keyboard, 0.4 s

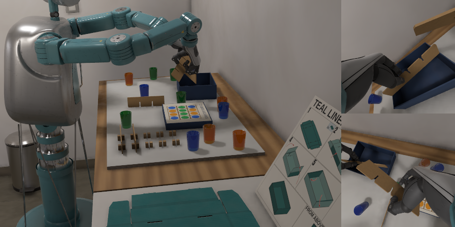R 26 440 1734, -61 66 44, 72 70 -4, 25, tips 17 19 107, 16 73 108, 6 45 64. L 61 489 1939, 5 100 2, -98 5 -18, 0, tips 16 -40 124, 21 -53 125, 5 -53 125. Base. Camera 613, -1 34 94, 100 3 0

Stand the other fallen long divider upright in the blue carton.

R> x15 L> d2 f20 e3 l1
